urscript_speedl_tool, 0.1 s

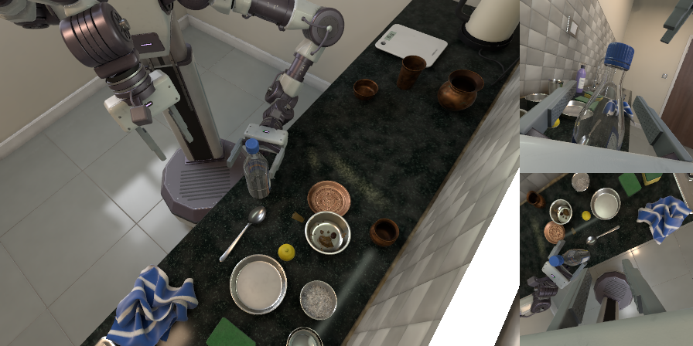R -203 468 337, 22 95 -22, -78 4 -63, 52. L -71 624 381, -32 -23 -92, -94 0 33, 98. Camera 791, -7 86 50, 100 8 0

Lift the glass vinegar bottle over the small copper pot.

speedl(in_tool([0.000, 0.000, 0.000, 0.00, 0.00, 0.00]), a=5) # right
rq_move(128) # right
speedl(in_tool([-0.092, -0.003, -0.001, -0.01, -0.61, 0.07]), a=5) # left
rq_move(14) # left
